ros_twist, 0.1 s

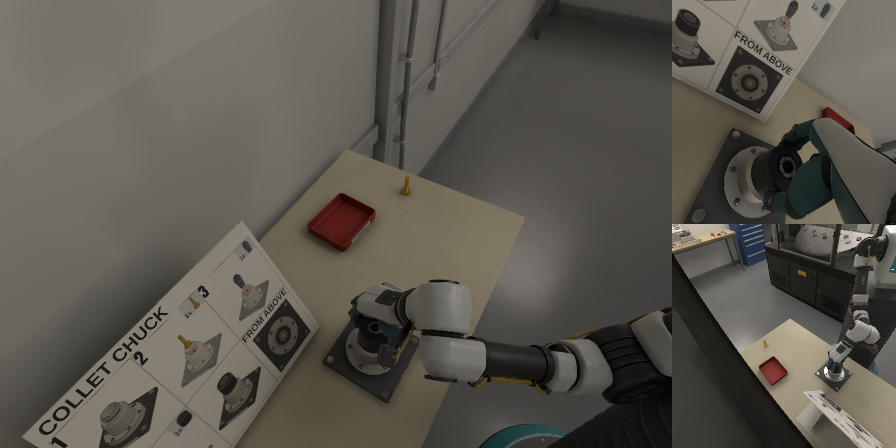R 547 -269 97, 0 1 -100, 71 -71 -1, 52, tips 16 13 124, 24 81 125, 6 80 125, -10 40 60, -21 40 55. Base. Camera 606 73 815, 1 -65 -76, -100 3 -3

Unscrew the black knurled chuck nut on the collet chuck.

twist: {linear: {x: 0.004, y: 0.005, z: 0.001}, angular: {x: 0.01, y: -0.02, z: 2.02}}
gripper: {position: 0.037}
thumb: {thumb_x: -0.002, thumb_y: -0.010, thumb_z: 0.000}
index: {index_x: 0.000, index_y: 0.000, index_z: 0.000}
middle: {middle_x: 0.000, middle_y: 0.000, middle_z: 0.000}
ring: {ring_x: 0.001, ring_y: 0.004, ring_z: -0.011}
little: {little_x: -0.001, little_y: 0.006, little_z: -0.013}
cmd_vel: {linear: {x: 0.000, y: 0.000}, angular: {z: 0.00}}
